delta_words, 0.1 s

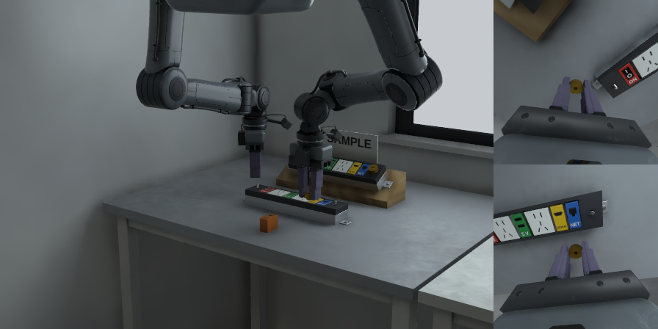R 147 532 1728, -1 100 1, 78 1 -63, 25. L 18 546 1979, 1 100 0, -4 0 -100, 24. Base. Camera 611, 0 26 97, 100 1 0

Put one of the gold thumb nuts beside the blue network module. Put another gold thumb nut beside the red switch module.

R right 3 up 38 away 3 tipaway 0 close 10 L right 2 up 14 near 13 ccw 6 close 10 B500500500
